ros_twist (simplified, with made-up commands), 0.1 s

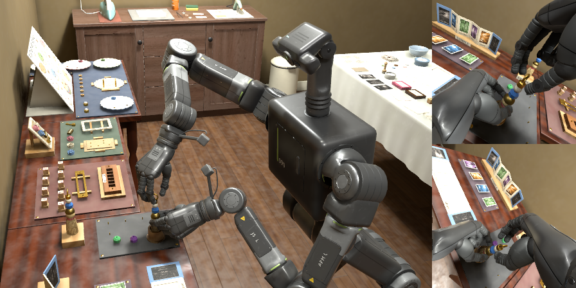R 447 -78 953, 0 0 -100, 87 49 0, 26, tips 15 26 124, 24 67 126, 6 68 125, -10 40 66, -21 39 60. L 447 -76 874, 47 -73 -50, -84 -54 0, 8, tips 15 -31 124, 15 -64 125, 6 -45 62, -10 -43 56, -22 -42 51. Base. Camera 713 970 1708, -33 -81 -48, -93 36 4

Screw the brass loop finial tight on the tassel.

right_twist: {linear: {x: 0.001, y: 0.005, z: 0.001}, angular: {x: 0.02, y: 0.02, z: 1.31}}
right_gripper: {position: 0.026}
right_thumb: {thumb_x: 0.000, thumb_y: 0.000, thumb_z: 0.000}
right_index: {index_x: 0.000, index_y: 0.000, index_z: 0.000}
right_middle: {middle_x: 0.000, middle_y: 0.000, middle_z: 0.000}
right_ring: {ring_x: 0.000, ring_y: 0.000, ring_z: 0.000}
right_little: {little_x: 0.000, little_y: 0.000, little_z: 0.000}
left_twist: {linear: {x: 0.000, y: 0.000, z: 0.000}, angular: {x: 0.00, y: 0.00, z: 0.00}}
left_gripper: {position: 0.000}
left_thumb: {thumb_x: 0.000, thumb_y: 0.000, thumb_z: 0.000}
left_index: {index_x: 0.000, index_y: 0.000, index_z: 0.000}
left_middle: {middle_x: 0.000, middle_y: 0.000, middle_z: 0.000}
left_ring: {ring_x: 0.000, ring_y: 0.000, ring_z: 0.000}
left_little: {little_x: 0.000, little_y: 0.000, little_z: 0.000}
cmd_vel: {linear: {x: 0.000, y: 0.000}, angular: {z: 0.00}}
